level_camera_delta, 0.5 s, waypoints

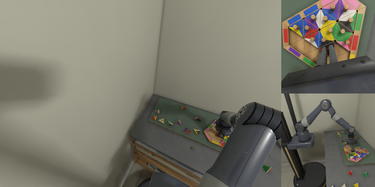R 616 724 352, 29 96 -3, -9 -1 -100, 10. Base. Camera 768, 0 66 75, 100 0 0

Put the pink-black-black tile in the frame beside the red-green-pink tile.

R500493500500500500514 B500500500
